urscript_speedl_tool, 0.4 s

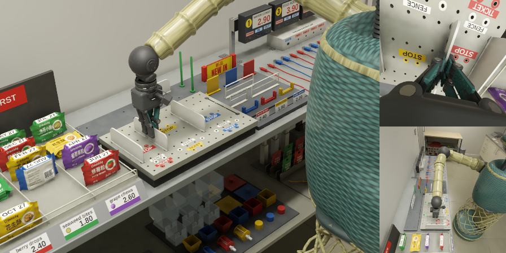R -161 935 1507, 0 100 1, -76 1 -66, 3. Camera 975, -2 52 85, 100 4 0

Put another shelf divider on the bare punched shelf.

speedl(in_tool([0.000, 0.000, 0.000, 0.00, 0.00, 0.00]), a=5)
rq_move(213)
